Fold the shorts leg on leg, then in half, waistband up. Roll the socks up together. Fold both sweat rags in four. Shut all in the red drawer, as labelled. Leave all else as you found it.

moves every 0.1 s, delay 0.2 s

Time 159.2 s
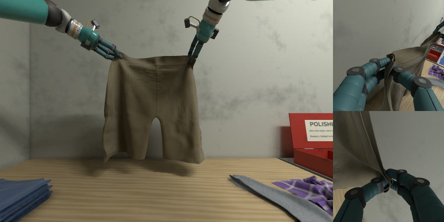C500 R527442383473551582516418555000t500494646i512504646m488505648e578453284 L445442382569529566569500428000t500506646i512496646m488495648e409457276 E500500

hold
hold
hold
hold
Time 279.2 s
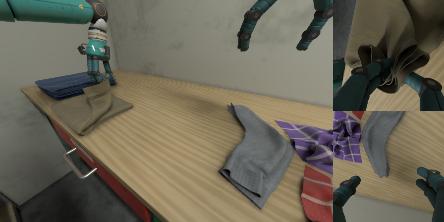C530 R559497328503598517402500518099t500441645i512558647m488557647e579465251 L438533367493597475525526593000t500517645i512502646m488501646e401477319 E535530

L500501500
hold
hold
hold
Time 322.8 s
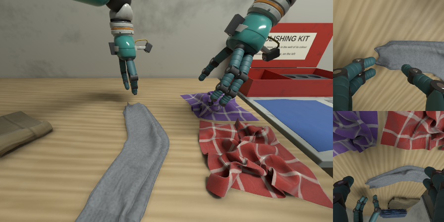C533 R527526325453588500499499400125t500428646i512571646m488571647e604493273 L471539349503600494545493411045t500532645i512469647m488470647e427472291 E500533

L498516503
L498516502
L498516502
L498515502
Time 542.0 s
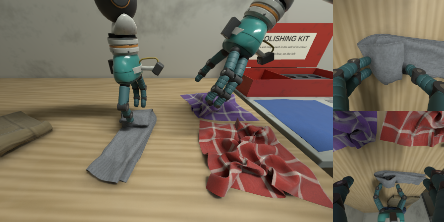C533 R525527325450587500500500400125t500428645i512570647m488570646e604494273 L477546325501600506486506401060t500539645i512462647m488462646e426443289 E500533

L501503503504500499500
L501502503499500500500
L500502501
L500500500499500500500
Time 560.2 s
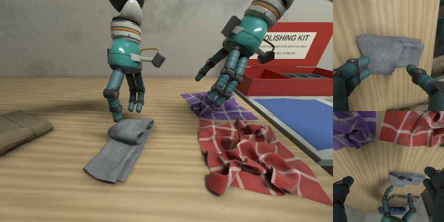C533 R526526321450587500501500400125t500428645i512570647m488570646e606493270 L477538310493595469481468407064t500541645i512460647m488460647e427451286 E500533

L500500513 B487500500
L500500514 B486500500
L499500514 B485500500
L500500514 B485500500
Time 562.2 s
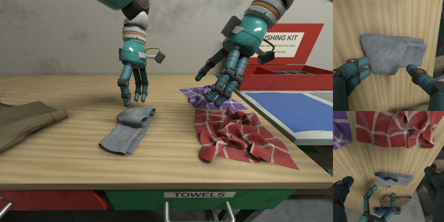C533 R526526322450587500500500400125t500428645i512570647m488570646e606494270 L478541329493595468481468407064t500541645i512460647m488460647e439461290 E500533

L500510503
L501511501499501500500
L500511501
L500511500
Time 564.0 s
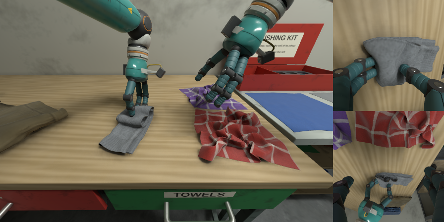C533 R526526322450587500500500400125t500428645i512570647m488570646e606494270 L478551329492593464481463409034t500526645i512474647m488474647e445471290 E500533

L500501496498500501500t500483494i500514496
L499500497498500501500t500492498i500508498m500508498
L500501497498500500500t500498501i500503500m500503500
L499501497498500500500t500501502i500501501m500501501
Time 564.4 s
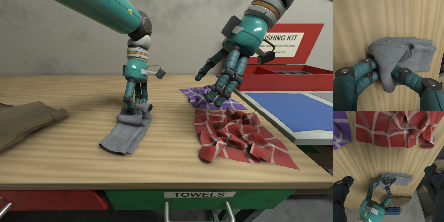C533 R526526322450587500500500400125t500428645i512570647m488570646e606494270 L477551328492592462481461410009t500512641i512485644m488486644e446472290 E500533

L499501497t500501502i500500501m500500501
L500502498499500501500t500502501i500500501m500500501
L500502499498500501500t500501501
Lt500501501i500500501m500500501
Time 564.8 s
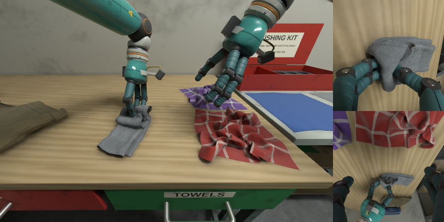C533 R526526322450587500500500400125t500428645i512570647m488570646e606494270 L477551327492591460481459411013t500514644i512484645m488484645e446472290 E500533

Lt500501501
hold
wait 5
L500498499506500498500t500499500i500501500m500501500
L499496498513500497500t500492497i500506498m500506498
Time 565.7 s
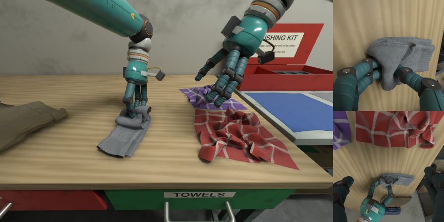C533 R526526322450587500500500400125t500428645i512570647m488570646e606494270 L477551327491590458482457411015t500516645i512484646m488484646e447473290 E500533

L499494497515500497500t500485494i500511496m500512496
L499495497514501497500t500481491i500515494m500516494
L500495497514501496500t500483492
L500495496515500496500t500485493e477475495
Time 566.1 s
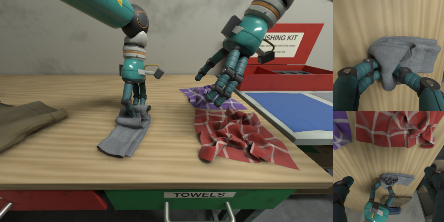C533 R526526322450587500500500400125t500428645i512570647m488570646e606494270 L477550326494597475480474405008t500512644i512486645m488487646e433462290 E500533

L499495496515500497500i500512495m500512495
L499495497514501497500t500487494i500512496m500511496
L500496497514501497500t500488495i500511496
L499495497515501497500m500510496
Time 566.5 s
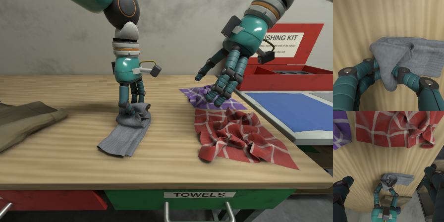C533 R526526322450587500500500400125t500428645i512570647m488570646e606494270 L477548325499600497479497402007t500511643i512486646m488488646e424452287 E500533

L499495496515501496500t500489495i500511496
L499496495514501496500t500490496i500510497m500509497
L499496496514500497500
L499496496514500497500t500491497i500509497m500508497
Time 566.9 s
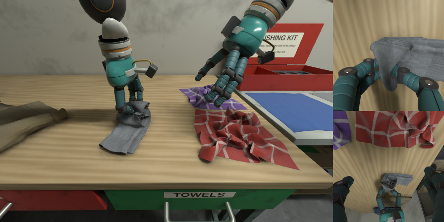C533 R526526322450587500500500400125t500428645i512570647m488570646e606494270 L476546324504599516478517404007t500511643i512486646m488487646e419447285 E500533

L500496496515501496500t500492497
L499497496515501496500t500493497i500508497m500507497
L499498496515501496500t500494498i500507498m500506498e489506497
L499498496515501497500t500495498i500506498e489510498
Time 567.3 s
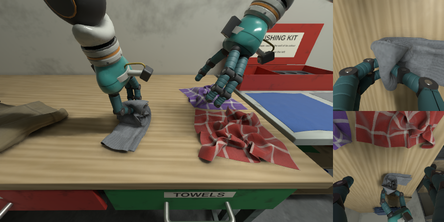C533 R526526322450587500500500400125t500428645i512570647m488570646e606494270 L476544323509593537478538410007t500511644i512486647m488487646e415444283 E500533

L499498495515501497500t500496499m500505498
L499499495515500496500t500496499i500505498
L499498495515501496500t500497499i500504498m500504498
L499498495514501496500t500497499m500503499
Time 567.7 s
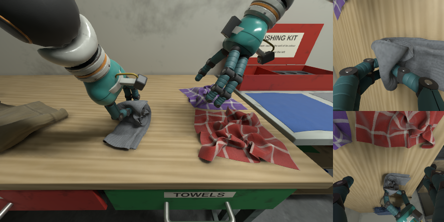C532 R526527322450587500500500400125t500428645i512570647m488570646e606494270 L476543320515580558480560422008t500512644i512486647m488487646e408451281 E500533

L500499497509501497500t500498499i500503499
L501500499503500499500
hold
L500500500
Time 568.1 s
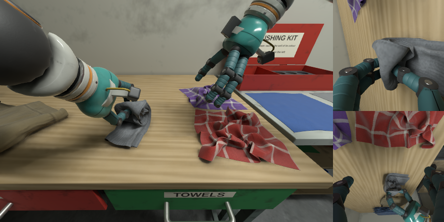C532 R526526322450587500500500400125t500428645i512570647m488570646e606494270 L476542319519569570483572433009t500512645i512486647m488487646e405456281 E500533

Lt500497499i500504499
hold
Lt500496499
hold
Lt500497499i500503499
L499501498t500498499m500503499
L499502494500499501500t500499500i500502499
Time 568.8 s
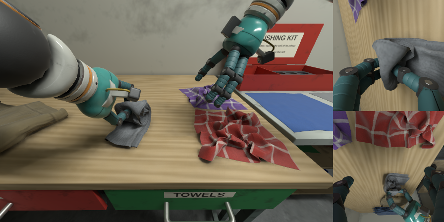C533 R526526322450587500500500400125t500428645i512570647m488570646e606494270 L476542319518569570483572433009t500512645i512486647m488487646e405456281 E500533

L498503492m500502500
L498503492
L498503493499500500500
L498503492
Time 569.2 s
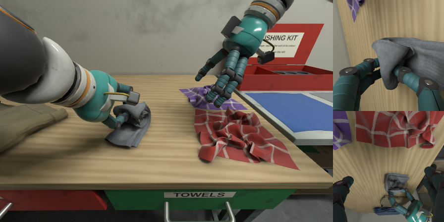C533 R526526322450587500500500400125t500428645i512570647m488570646e606494270 L475543317517570570482572433010t500513645i512486647m488486647e405457281 E500533

L498503492499500500500
L498504492t500499499
L499504493499500501500t500499500i500501500
L499504493498500501500
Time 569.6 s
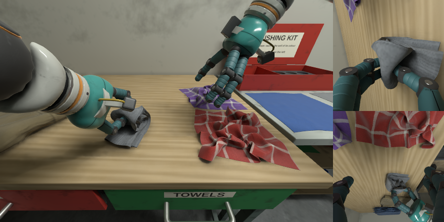C533 R526526322450587500500500400125t500428645i512570647m488570646e606494270 L474544313517570569482571432010t500514645i512486647m488486647e404458281 E500533

L499504493498500500500
L498504493498500500500m500501499
L498504493498500501500
L498504493498500501500
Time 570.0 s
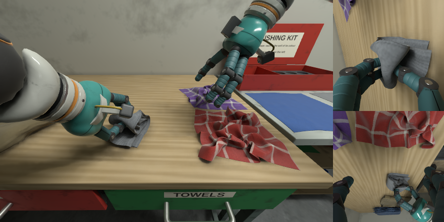C533 R526526322450587500500500400125t500428645i512570647m488570646e606494270 L474546310517572567482569430011t500514646i512486647m488487647e404459281 E500533

L499505493497500500500e502499501
L498505493497500500500
L499503495498500501500
hold
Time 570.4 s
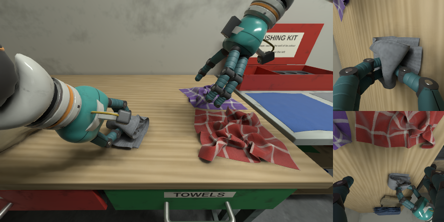C532 R526526322450587500500500400125t500428645i512570647m488570646e606494270 L473548307516575564482566428011t500514646i512486647m488486647e404460281 E500533

hold
hold
hold
L500501500496500501500
L500501499491500501500t500501499i500499499m500499500
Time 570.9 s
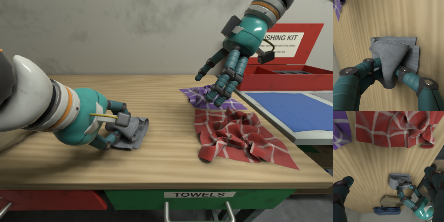C533 R526526322450587500500500400125t500428645i512570647m488570646e606494270 L473548306516576564481565427011t500514646i512486647m488486647e405459281 E500533

L499501499489500502500t500508500i500492500m500492501
L499501498489500503500t500515500i500486500m500486500
L499502497489500503500t500515500i500486500m500485500
L500501498489500502500
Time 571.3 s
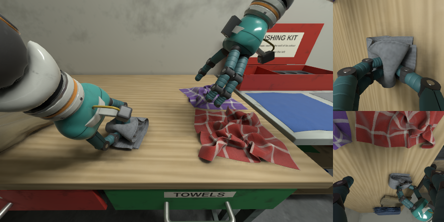C533 R526526322450587500500500400125t500428645i512570647m488570646e606494270 L472549305514583554480555419020t500519646i512482647m488482647e405455281 E500533

L500501498490500502500m500495500
L499501497490500503500t500501500
L499500497489500503500
L499500498489500503500e511485501
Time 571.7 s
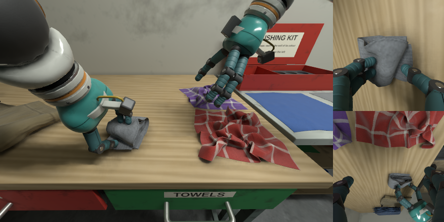C533 R526526322450587500500500400125t500428645i512570647m488570646e606494270 L472550304511591540478541412044t500531646i512470647m488470647e407449281 E500533

L499500498489500503500
L500500498489500503500
L500500498489499503500
L500499499490499502500
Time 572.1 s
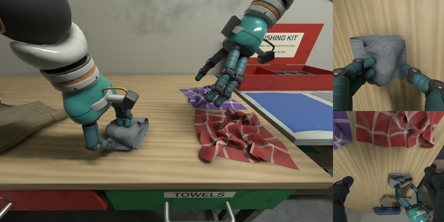C533 R526526322450587500500500400125t500428645i512570647m488570646e606494270 L472550303506597525476526406044t500531646i512470647m488470647e412444281 E500533

L500499500494500501500
L500500500
Li500501500
hold
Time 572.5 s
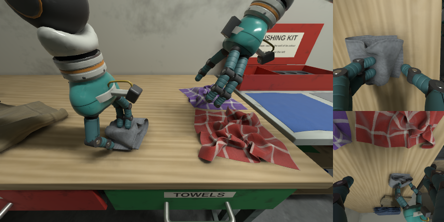C533 R526526322450587500500500400125t500428645i512570647m488570646e606494270 L472549302504599514476514404044t500531646i512470647m488470647e414442282 E500533

hold
hold
Lm500500499
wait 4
Li500501499
hold
Lm500501501
Li500501500
hold
L500502500499500500500
L499503500498500501500
L499503500
L499503500i500500501
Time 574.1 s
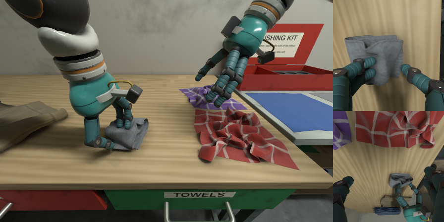C533 R526526322450587500500500400125t500428645i512570647m488570646e606494270 L472550302504599513476514404044t500531646i512471646m488470647e414442282 E500533

L500502500499500500500
hold
hold
L498501499
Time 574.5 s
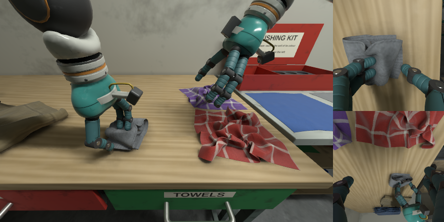C532 R526526322450587500500500400125t500428645i512570647m488570646e606494270 L472551302503599512476512404044t500531646i512470647m488470647e415443282 E500533

L494502499499499501500
L490502500498498501500
L487501500
L486501499498498500500
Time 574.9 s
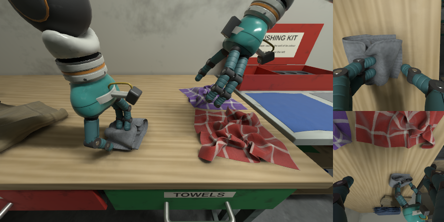C532 R526526322450587500500500400125t500428645i512570647m488570646e606494270 L470551302502599511477511403044t500531646i512470647m488470647e414443282 E500533

L486501499498498501500i500500499m500501499
L486501499498498501500
L487501499e493497496
L487502499499498500500
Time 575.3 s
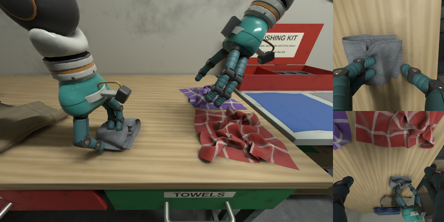C532 R526526322450587500500500400125t500428645i512570647m488570646e606494270 L465550302502600509479510403044t500531646i512470647m488470647e410443281 E500533

L486501499
L486501499499499500500i500500501m500499501
L487501499499499500500
L487501499499498500500
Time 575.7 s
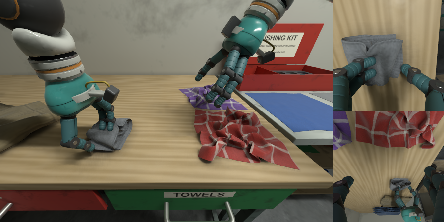C532 R526526322450587500500500400125t500428645i512570647m488570646e606494270 L460550301502600509481509402043t500531646i512470646m488471646e406442278 E500533

L486501499
L486501499499498501500
L487502499
L487502499m500501500
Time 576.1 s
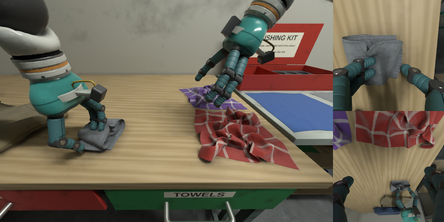C532 R526526322450587500500500400125t500428645i512570647m488570646e606494270 L454550301502600508483508402044t500531646i512470647m488469647e402441276 E500533

L486501499499498500500
L486501499
L486502499
L486502499499499500500
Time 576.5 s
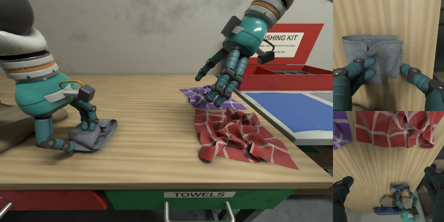C532 R526526322450587500500500400125t500428645i512570647m488570646e606494270 L449550301501600507485507401044t500531646i512470647m488470647e398441273 E500533

L486501499499498500500
L487501500
L487502499
L487502499500499500500m500501500
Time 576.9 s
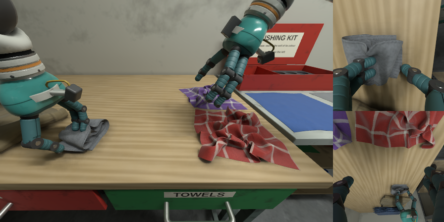C532 R526526322450587500500500400125t500428645i512570647m488570646e606494270 L443550301501600507486507401044t500531646i512470647m488470647e394441270 E500533

L491501500i500499500
hold
hold
hold
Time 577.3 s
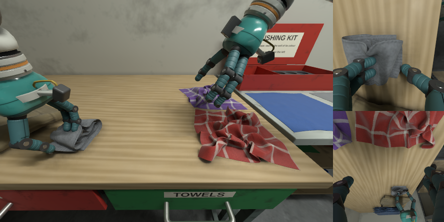C532 R526526322450587500500500400125t500428645i512570647m488570646e606494270 L439550300501600507487507401044t500531646i512470647m488470646e391441268 E500533

hold
R501500500t500509500i500492500m500491500 L499493500t500501499i500498500m500500501
R503499500t500513500i500488500m500487500 L499483500t500501500
R505498500t500512500i500489500m500488500 L500474500m500499500
R506498500t500508500i500489500m500488500 L501470500499498500500
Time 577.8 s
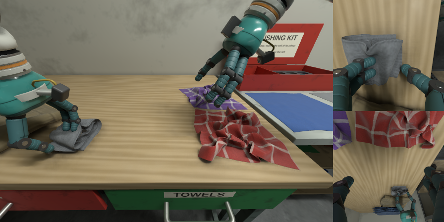C532 R526526322450587500500500400121t500430645i512569647m488569646e606494270 L439549300501600507487507401044t500531646i512470647m488470647e390441267 E500533

R508499500500501499500t500505500i500489500m500487500 L502475500499494500500i500501500
R508500499500501498500t500505500i500489500m500488500 L503482500499489500500i500501500
R508500498500501497500t500506500i500489500m500488500 L505486501499485500500
R509499497500502497500t500507500i500488500m500488500 L507487501499483500500
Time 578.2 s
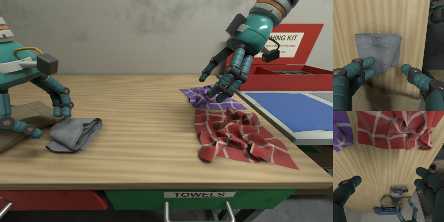C532 R529526322451587500500500400093t500443646i512554647m488552646e607493270 L439538301501600507492507401046t500532646i512468646m488469647e388435263 E500533

R509499496500502497500t500508500i500488500m500488500 L510488501499483500500
R510499495499502496500t500509500i500488500m500488500 L512489501499483499500
R510500494499501496500t500509500i500488500m500494500 L514490501499483499500e512492506
R510499494500501497500t500509500i500495500m500495500 L515491501498483500500
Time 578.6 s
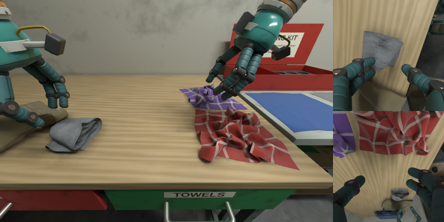C533 R533525321454589502497500400071t500451646i512540647m488538646e610492268 L442532301499600505516505401046t500532646i512469647m488469647e390433263 E500533

R510500494500502497500t500511500i500495500m500496500 L516492502498483500500
R510500493500502497500t500512500 L517493502499483499500
R510500493500501497500t500503499i500495499m500497499 L516494501499484499500
R510500493500501497500t500512497i500488497m500488497 L516496500499484500500
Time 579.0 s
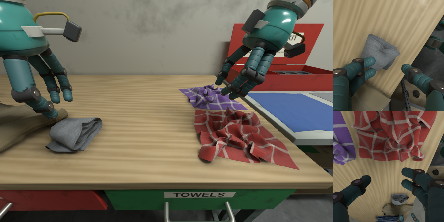C532 R538525319459591502495500400052t500462646i512531647m488530647e613490266 L448528301499600502540502409046t500532646i512469647m488469647e395430266 E500533

R509500493499502496500t500503500i500497500m500498500 L516497501499483500500
R509500493499502496500t500512498i500493499m500493499 L516498501499483499500e514495507
R508500494500502497500t500498501i500506501m500505501 L514499501499483499500
R508500493500502498500m500505501 L513500500500483500500
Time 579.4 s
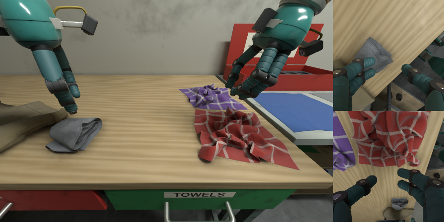C532 R542525315464593503493500400033t500473644i512522645m488523645e616489264 L455526302499600500562501422046t500532646i512469647m488469647e401428269 E500533

R508500493499502498500 L513500500500483500500
R507500493499502497500t500498501 L514500499500483500500
R507500494499502497500 L513500500500483500500
R507501494500502497500 L513500500500484500500
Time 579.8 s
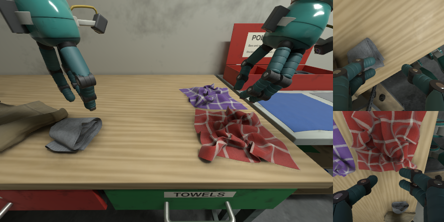C533 R546525312468595503490500401038t500472645i512527646m488527646e618487262 L461525302499600499580500440046t500532646i512469647m488469647e406426272 E500533

R507501493500502497500 L513500499500483500500e514495504
R508501493499502497500 L514500499501483500500e515493503
R508501493499502498500 L514500499501483500500e514495503
R507501492499502498500 L513500499500483500500e514496503
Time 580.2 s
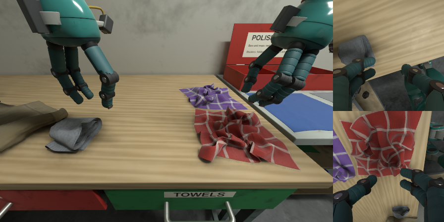C533 R549525310472596504486500401040t500471646i512528646m488528646e620486260 L467525301499600499593500463046t500532646i512469647m488469647e412425274 E500533

R506501492499502497500 L513500499500483500500
R506501493499502497500 L514500499500483500500
R507502493500503497500 L514501499500484500500
R507501493500503497500 L514500499500484499500
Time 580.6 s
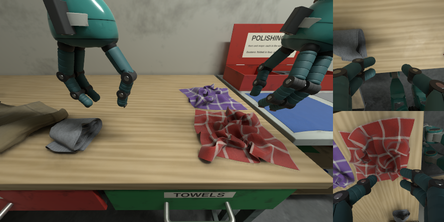C533 R552526306476597504483500401040t500471646i512528646m488528646e622485258 L473526301499600499599501488046t500532646i512469647m488469647e419423275 E500533

R506501493499502497500 L513500498501483500500
R505502493499502498500 L513500499501483500500
R505502493500502498500 L514500499500483500500
R506501494500502497500 L514500499500483500500
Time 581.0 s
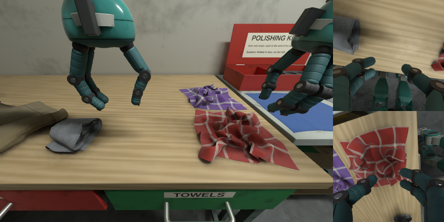C533 R555526303481598504479500402040t500471646i512528646m488528646e624484256 L479526300499600500599501513046t500532646i512469647m488469647e425422276 E500533

R506501494499502497500 L514500498500483500500e517494500
R505502494499502497500 L514500498500483500500
R505502494499502498500 L514500499500483500500
R504501495500502498500 L514500499501483499500
